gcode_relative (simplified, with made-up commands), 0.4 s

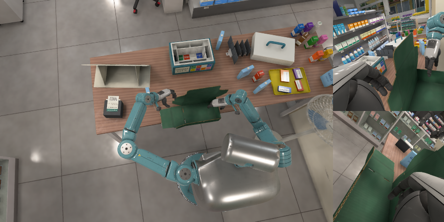R 449 -79 896, 0 0 -100, 29 96 0, 47, tips 15 5 124, 15 89 125, 6 44 74. L 502 213 1035, -28 -39 -88, -71 70 -9, 49, tips 15 -15 124, 21 -79 125, 4 -79 125. Base. Camera 71 331 2278, 29 -6 -96, -19 -98 0

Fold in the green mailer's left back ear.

T1 G91 G1 X2.8 Y10.9 Z0.3 A-0.1 B0.0 C-5.2 S46.6
T2 G91 G1 X67.9 Y5.9 Z-35.1 A-2.2 B5.1 C13.9 S49.3
